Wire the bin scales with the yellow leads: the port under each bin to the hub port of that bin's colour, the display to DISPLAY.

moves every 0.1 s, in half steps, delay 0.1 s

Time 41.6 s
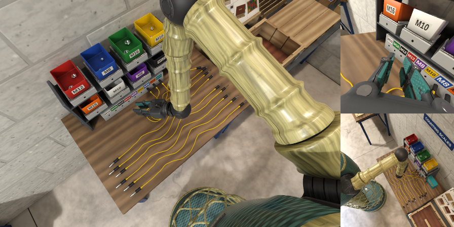C566 R460720353412544519521500598025e508575353

R474500440500462500500
R474500440500462500500
R474498440500462500500
R474498440500462500500
R474500440499462498500
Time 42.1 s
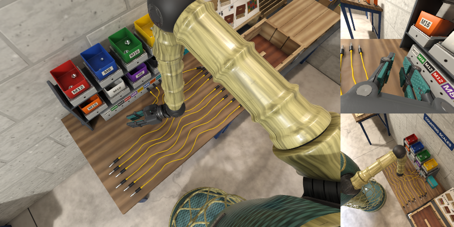C566 R453720337411544487486499599025e502575347

R473500441500462500500
R475500441500462500500
R475502441500464500500
R474506440500466500500
R474514440500468500500
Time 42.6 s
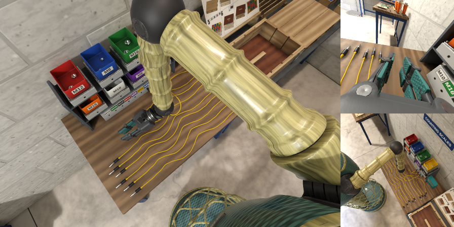C566 R446721320421545457452500588025e493575338

R474522440499472498500
R477530443500480500500
R478532449498486501500
R484528460498490501500
R489520474500494500500
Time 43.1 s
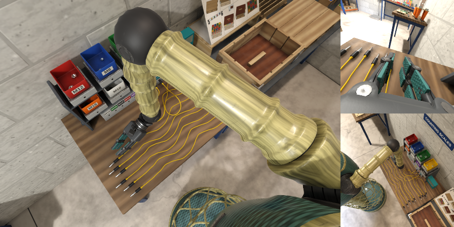C566 R439727305433544440433500574025e485582330

R494510487500496500500
R498504494
hold
hold
hold
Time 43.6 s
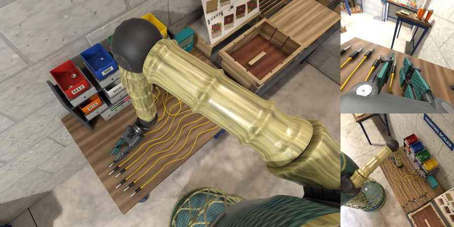C566 R437730301435544438431500572025e483585328

hold
R497506495
R493514493
R489522488
R486526488502502499500
R490526490
R497524495
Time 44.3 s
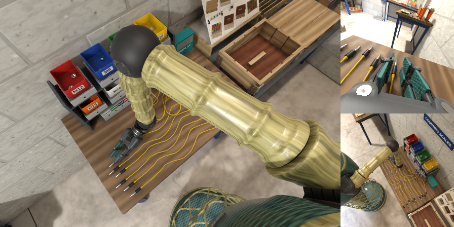C566 R435735299435544438431500572025e481590327

R499518498
R500512500
hold
hold
R500502500500500500475
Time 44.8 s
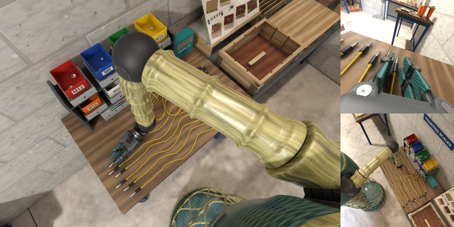C566 R434739298435545438431500572025e481593327

hold
hold
hold
R502500499
R502492499
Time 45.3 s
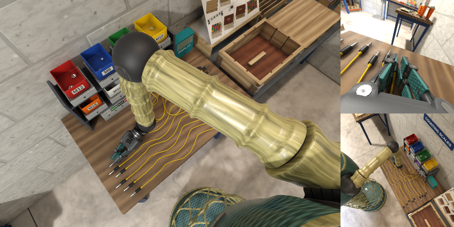C566 R434739299435544438431500572013e481594327

R502482499
R500468500
R501458504500502500500
R504452512500508500500
R510454520500514500500
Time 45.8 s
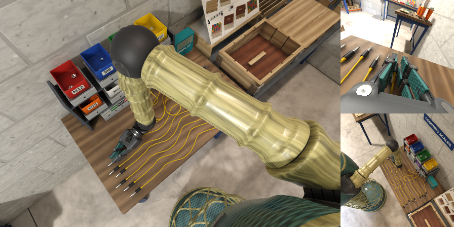C566 R435732299435545439432500573013e481587326

R516462533500522500500
R520472542500530500500
R525478549498534501500
R524480551500536500500
R526484553500538500500
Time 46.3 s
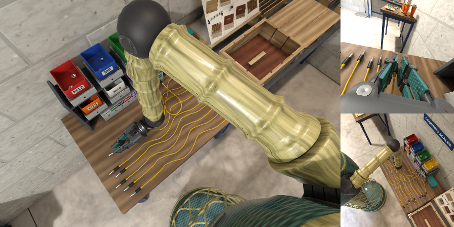C566 R439723308422545456450500587013e488577333

R526486550500538500500
R526488550500536500500
R526490553500536500500
R526494550500538500500
R528498549500538500500
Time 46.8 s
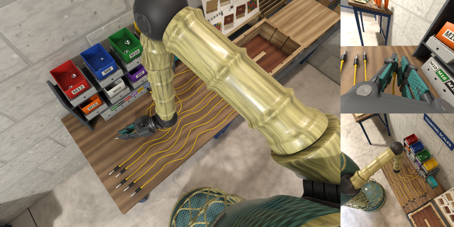C566 R447719323412545485483500599013e496574342

R528500549500538500500
R528500549500538500500
R529500551501538502500
R529500548502536499500
R529500548502536499500
